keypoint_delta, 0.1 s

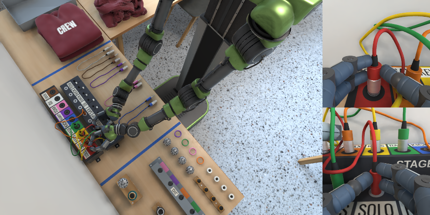R -262 1194 329, -77 2 -64, -64 -6 77, 5, tips 0 -13 144, 12 8 146, -12 10 145. L -258 1141 202, -77 13 -63, -62 8 78, 10, tips 0 12 144, 12 -13 146, -12 -16 147. Base. Camera 2020, 9 93 35, 100 -9 0

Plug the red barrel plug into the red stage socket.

R501507502497506503503506496t500516492i500487494m500487495 L500508499508509494496511509t500482491i500516493m500519493 B500500500
